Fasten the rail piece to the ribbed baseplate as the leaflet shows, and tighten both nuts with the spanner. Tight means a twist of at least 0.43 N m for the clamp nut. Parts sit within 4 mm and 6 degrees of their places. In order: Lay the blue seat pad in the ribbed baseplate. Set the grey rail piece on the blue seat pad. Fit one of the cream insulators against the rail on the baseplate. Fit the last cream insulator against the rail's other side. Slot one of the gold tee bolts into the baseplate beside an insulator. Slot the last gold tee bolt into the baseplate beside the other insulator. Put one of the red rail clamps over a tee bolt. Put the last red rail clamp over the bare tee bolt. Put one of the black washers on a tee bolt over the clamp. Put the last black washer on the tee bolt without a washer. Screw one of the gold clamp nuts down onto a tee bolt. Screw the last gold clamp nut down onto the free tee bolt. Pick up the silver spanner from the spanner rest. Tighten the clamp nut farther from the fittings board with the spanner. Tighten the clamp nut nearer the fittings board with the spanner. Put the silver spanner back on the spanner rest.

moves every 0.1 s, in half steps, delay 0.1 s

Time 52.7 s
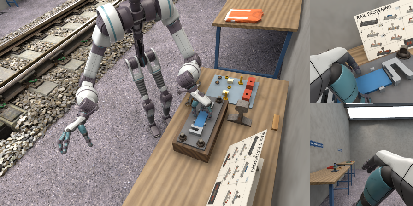C545 R359710391514560422438443445119t521486652i530630654m506630655e326724551 L532743447493596474411506546043t522486653i521398654m509447587e536735579

L500500500
L499494502500500500500
L499486502t499501500m500500501
L501480504t500498500
L502478505t500496500
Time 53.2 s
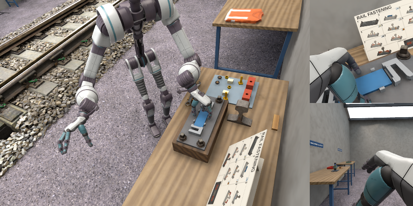C545 R359710391514560422438443445119t521486652i530630654m506630655e326724550 L532741447493596474411506546047t521489653i521399654m509446592e536734579

L502476507
L502478505
L501486504
L501492503
hold
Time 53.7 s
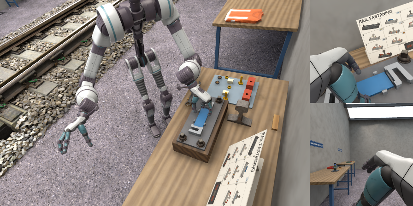C545 R359710391514560422438443445119t521486652i530630654m506630655e326724551 L532736449493596473411506546043t521486653i521399654m509446593e536734578

hold
hold
Lt500500501i500499501m500500501
Lt500506502i502492502m499498514
Lt500516501i505481501m498487538
Lt501519500i506480500m497452556
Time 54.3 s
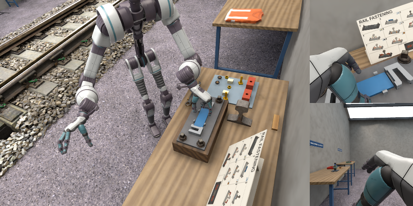C545 R359710391514560422438443445119t521486652i530630654m506630655e326724551 L532735449493596474411506546049t521489654i522393656m508446601e536734578

Lt501522497i507481497m498429545
Lm499438522
Lt500508498
Lm500488499
hold
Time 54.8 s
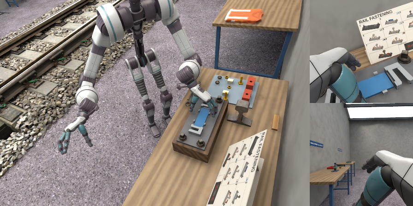C545 R359710391514560422438443445119t521486652i530630654m506630655e326724551 L532735449493596474411506546119t522513652i530371653m506372654e536734578

hold
hold
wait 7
L513496498505500498500t500492501i500507501m500504500
L532492498510500495500t500490501i500509501m500508500
L561484495515500493500t500491501i500508501m500510501e541472474
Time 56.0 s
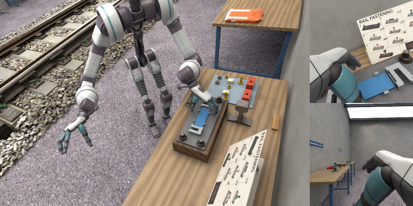C545 R358710391514560422438443445119t521486652i530630654m506630655e326724551 L534735449494597476411506546116t522510653i530375654m506372654e537733577

L587478494521500488500t500495500i500505500e554460466
L611470491529500484500i500502500m500501500e562446455
L623470491535500484500t500494501i500504501m500501500e564436450
L630476491539498484500t499500500i500501500m500502500e562430447
L629482493541498484500e558428448
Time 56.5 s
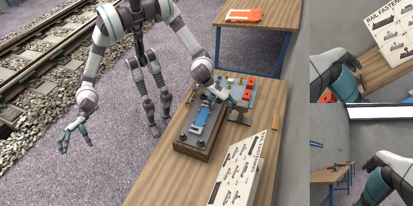C545 R359710391514560422438443445119t521486652i530630654m506630655e326724550 L562728448506600501412505547099t522500653i530383655m506379654e551721567

L618488496538500488500i500499500e549434455
L602494499531500489500t500501500i500499500e537446466
L571500501522500493500e524464481
L542502502513500494500
L519500500
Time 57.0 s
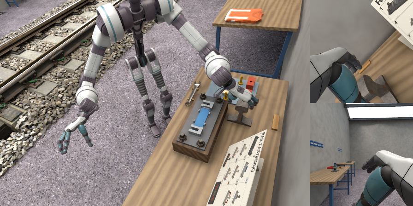C545 R359710391514560422439443445119t521486652i530630654m506630655e326724550 L589726449515594530412499547100t521502653i530382655m506381655e563705557

hold
hold
hold
L501506503
L502512505
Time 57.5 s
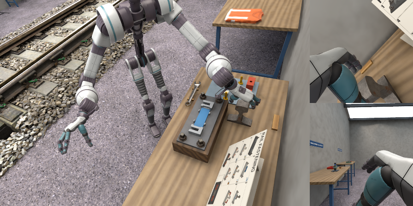C545 R359710391514560422438443445119t521486652i530630654m506630655e326724550 L591726449516594531412500547100t521502653i530382655m506381655e563704556

L504524508
L505532510
L507542515
L509546516
L507550515
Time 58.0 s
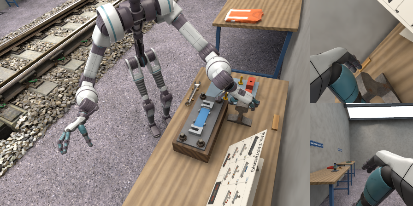C545 R358710391514560422438443445119t521486652i530630654m506630655e326724551 L592735452516594531412500547100t521502653i530382655m506381655e563707560

L507548515
L506540513
L505532510e504508518
L502520505
L502512505
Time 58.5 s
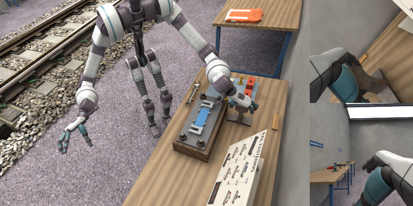C545 R359710391514560422438443445119t521486652i530630654m506630655e326724550 L594745455516594531412500547100t521502653i530382655m506381655e563711565

hold
hold
Lt500498500i500501500m500501500
Lt500495500i500504500m500505500
Li500504500
Lt500495500i500505500m500505500
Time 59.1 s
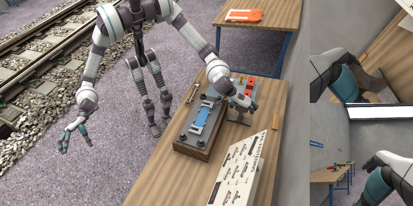C545 R359710391514560422438443445119t521486652i530630654m506630655e326724550 L594746456516594531412500547097t521500653i530383655m506383655e563712566

Lt500495500i500505500m500505500
Li500505500m500505500
Lt500496500i500505500m500505500
Lt500496500i500505500m500505500
Lt500496500i500505500m500505500
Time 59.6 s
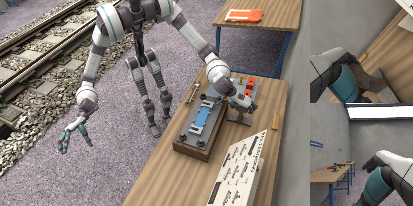C545 R359710391514560422438443445119t521486652i530630654m506630655e326724550 L594746456516594531412500547082t521493653i530391655m506391655e563712566

Lt500496500i500505500m500505500
Lt500496500i500505500m500505500
Lt500496500i500505500m500505500
Lt500496500i500505500m500505500
Lt500496500i500505500m500505500
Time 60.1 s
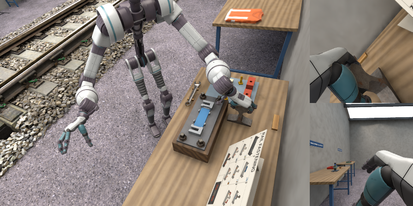C545 R359710391514560422438443445119t521486652i530630654m506630655e326724550 L594746456516594531412500547069t521488653i530399655m506398655e563712566

Lt500496500i500505500m500505500
Lt500496500i500501500m500506500
Lt500496500m500500499
L498500499t500496500i500499500
Li500504500m500503500
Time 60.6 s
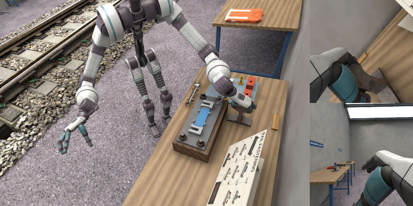C545 R359710391514560422439443445119t521486652i530630654m506630655e326724550 L594747456516594531412500547059t521482653i530403655m506403655e563712566

Lt501487499i500511499m500508499
Lt502478496i500517497m500511498
Lt502476495i500517497m500510497
Lt502475495i500517497m500511497
L500494500
L500490500m500510498
L498480499
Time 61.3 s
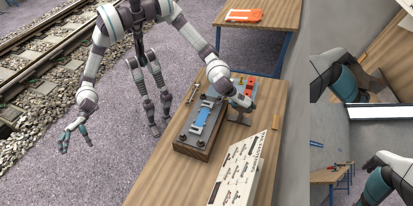C545 R359710391514560422439443445119t521486652i530630654m506630655e326724550 L594747456516594531412500547050t522478653i530408654m506407654e563712566

L498470499
L498460499
L498452499498500499500
L497446497
L496452499
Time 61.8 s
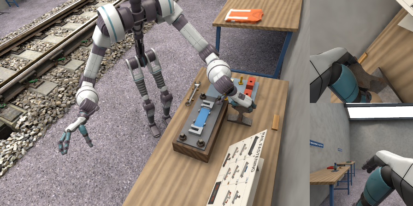C545 R359710390514561422439443445119t521486652i530630654m506630655e325724550 L595745456516594531412499548052t525479653i531407654m507407655e564712566

hold
hold
hold
hold
L497482497498502499500
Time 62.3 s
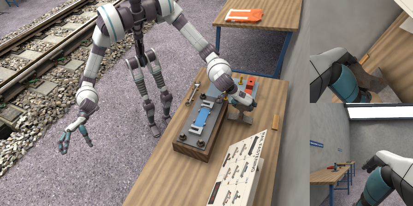C545 R359710390514561422439443445119t521486652i530630654m506630655e325724550 L595742456516594531412499548051t525479653i531407654m507407655e564711566

L498488493497506501500
L496476488499510502500
L493454483497514503500
L491432476495520502500
L489422471494524504500
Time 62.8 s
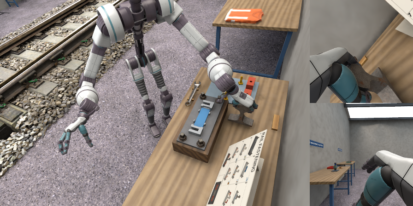C545 R359710390514561422439443445119t521486652i530630654m506630655e326724550 L595741453516594529416498554052t526479653i531407654m507407655e565710565

L486416468494530504500
L482408466494534504500e525464488
L476402466494538504500
L468400470494542504500
L455406478494544504500
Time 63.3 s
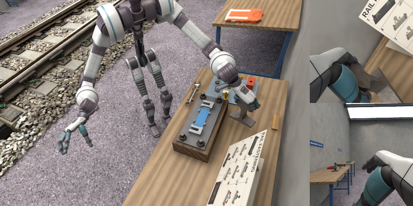C545 R359710390514560422439443445119t521486652i530630654m506630655e326724550 L593725443520596521435497576052t525479653i531407654m506407655e570703563

L445414488494544504500
L434424496495544502500
L429432503495544502500
L418444510496544501500
L412454517496544501500
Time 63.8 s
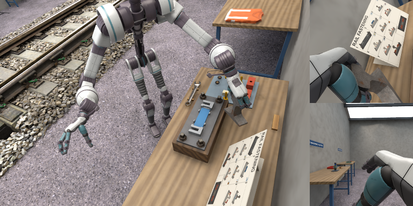C545 R359710390514561422439443445119t521486652i530630654m506630655e326724551 L579710439525597508471499596052t525479653i531407654m506407655e573700564

L404464520498546499500
L404472522499544497500
L402478522499544497500e506500508
L406482521499542497500
L411486518499540496500
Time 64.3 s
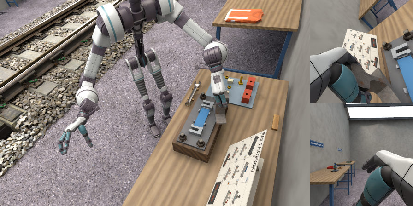C545 R359710390514561422439443445119t521486652i530630654m506630655e326724551 L555707442529596495513501599052t525479653i531407654m506407655e574702569

L420488517499536496500
L429488516499530496500
L438468515499524497500
L449466512501518498500
L463472511499514497500
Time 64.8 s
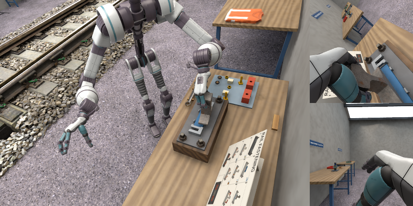C545 R359710390514561422439443445119t521486652i530630654m506630655e326724550 L536709445531594486543499590052t526479653i531407654m507407655e574704570

L475486511500508500500
L487484508500504500500
L495496502
hold
L496488505
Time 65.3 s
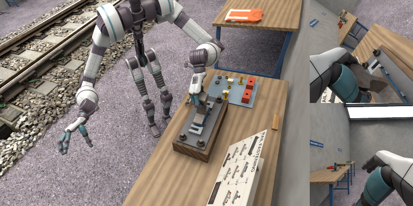C545 R359710390514561422439443445119t521486652i530630654m506630655e326724550 L532710446532593483550498587052t526479653i531407654m507407655e573704569

L491452508
hold
hold
L498502506
L501500504
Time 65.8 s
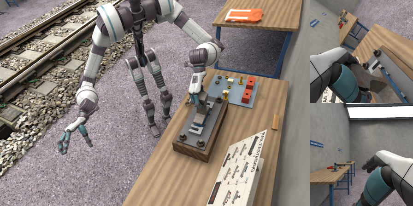C545 R359710390514561422439443445119t521486652i530630654m506630655e326724551 L531708446532593483550498587052t526479653i531407654m507407655e573703569

L500490506
L497478508
L493486508
L493496508
L494498506
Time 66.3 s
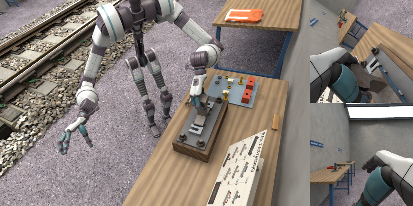C545 R359710390514561422439443445119t521486652i530630654m506630655e326724550 L532713446532593484550498587052t526479653i531407654m507407655e573705571

L496498505
L496506505499502502500
L496512505
L497514503
L499514504
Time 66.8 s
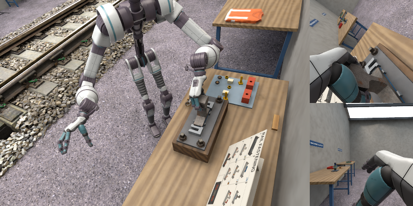C545 R359710391514560422439443445119t521486652i530630654m506630655e326724551 L532715447531593483550499587050t524478653i530407654m506408655e572706572

hold
Lt502479497i500516498m500504499
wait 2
L500500500500500500500
hold
Lt503478496
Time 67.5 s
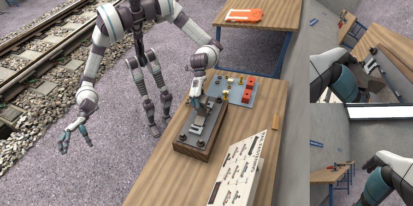C545 R358711391514561422439443445119t521486652i530630654m506630655e326724551 L532716447531594483549499587046t523476652i530408654m506412654e572707572

hold
Lt502487498i500510498m500502499
Lt500498500i500502500m500501500
Lt500501500i500499500m500499500
hold
Lt500501500m500499500
Li500499500m500498500
Lt500503500i500497500m500496500
Lt500509501i500491501m500489501
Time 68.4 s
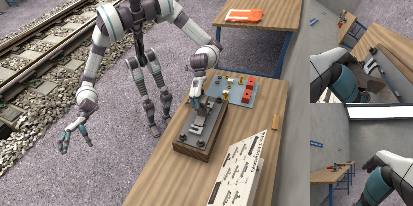C545 R358710391514561422439443445119t521486652i530630654m506630655e326724551 L531717447531594483550499587051t522479652i530405654m506409654e572707573

Lt499512501i500488501m500487501
Lt499508501i500492501
Lt499502500i500498500
Lt500499500i500502500
L497498501
L491496508
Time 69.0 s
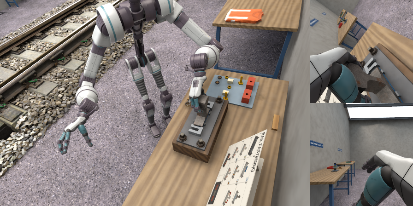C545 R359710391514560422439443445119t521486652i530630654m506630655e326724551 L532717447531594483550499587073t521489653i530395655m506396655e572707573

L483494513
L473494516
L464496519
L454498524
L451498526
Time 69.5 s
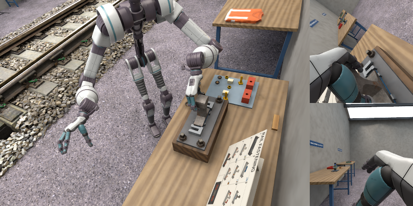C545 R359710391514560422439443445119t521486652i530630654m506630655e326724551 L526716450531594483550500587072t521488653i530396655m506396655e571708573

L456498525
L466498520
L477498511
L487498506
L493498502
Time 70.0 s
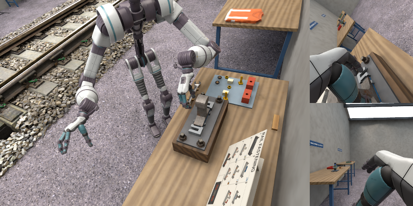C545 R358710391514560422438443445119t521486652i530630654m506630655e326724551 L515715456531593483550500587072t521488653i530396655m506396655e568711573

hold
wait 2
Li500499500
Lt500505501i498494501m500511496
Lt500513501i496488501m500529482
Lt500516500i493480499m502546456
